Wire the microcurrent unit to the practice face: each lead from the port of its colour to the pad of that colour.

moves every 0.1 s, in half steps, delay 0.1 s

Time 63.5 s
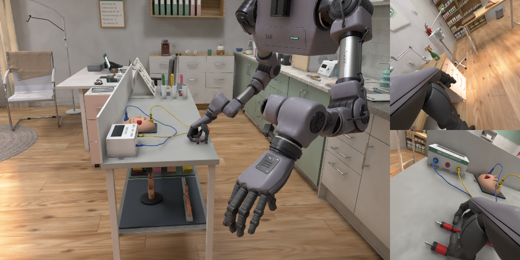C519 R502638606502597477403507521009t515529608i522563610m505544575r489540566l473538560e589552644 L527591387500600500584500555096t515512623i526395624m505394625r484394622l460398603e602559456

R500502500t500505500i500495500
R500500500
Ri499495500
Rt500503500i499495500
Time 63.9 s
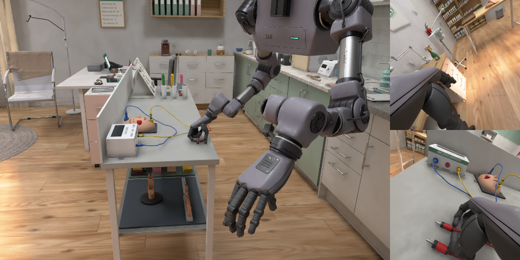C519 R501637606502597477403507522003t515533608i522558610m505544575r489540566l473538560e589552644 L527591387500600500584500555096t515512623i526395624m505394625r484394622l460398603e602559456

Ri500495500
Rt500503500i500495500
Rt500500499i500499499
Rt501502498i500498497m500500497r500500498l500500498
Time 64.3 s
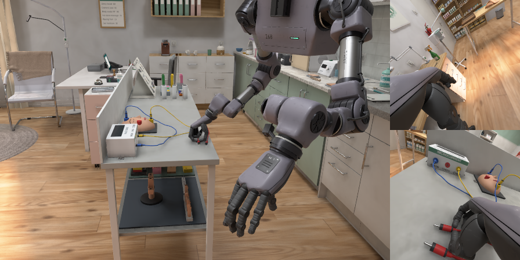C519 R501638606501597477403506522000t515535609i521554610m505544575r489540566l473538560e589552644 L527591387500600500584500555096t515512623i526395624m505394625r484394622l460398603e602559456

Rt501501499i500499498r500500497
Rt501503499i500497499m500500497l500500497
Rm500500497r500500497
R500498500t500503499i500496499m500500497r500500497l500500498
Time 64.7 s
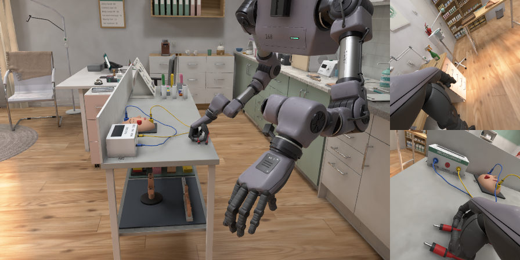C519 R502638606501597477403506522000t516536608i521553609m505544571r489540563l473538557e589552644 L527591387500600500584500555096t515512623i526395624m505394625r484394622l460398603e602559456

R500492500t500504499i500496498m500500497l500500498
R500484500m500500497r500500497l500500498
R494470502502500502500t501505499i500496498m500500497l500500498
R486460508506500502500t501504499m500500497r500501497l500501498
